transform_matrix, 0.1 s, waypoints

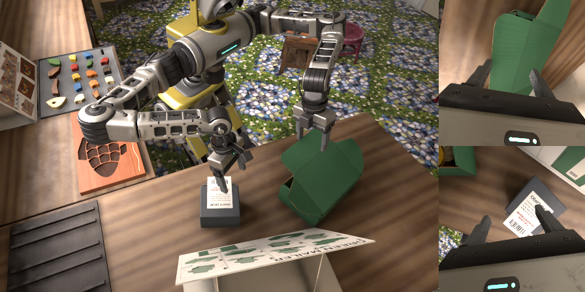R 395 -279 138, 26 4 -97, 17 -99 0, 89. L 497 -36 184, 23 -1 -97, 97 -8 23, 76. Base. Camera 703 -662 867, -44 46 -77, 72 70 0
right matrix: 0.952 0.166 0.256 0.395 0.162 -0.986 0.038 -0.279 0.259 0.005 -0.966 0.138; gripper: 0.089
left matrix: 0.081 0.971 0.226 0.497 0.997 -0.079 -0.015 -0.036 0.004 0.227 -0.974 0.184; gripper: 0.076
base: 0.000 0.000 0.000

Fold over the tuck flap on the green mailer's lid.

right matrix: 0.952 0.165 0.256 0.395 0.162 -0.986 0.036 -0.279 0.259 0.007 -0.966 0.138
left matrix: 0.081 0.969 0.232 0.501 0.997 -0.080 -0.014 -0.036 0.005 0.232 -0.973 0.191
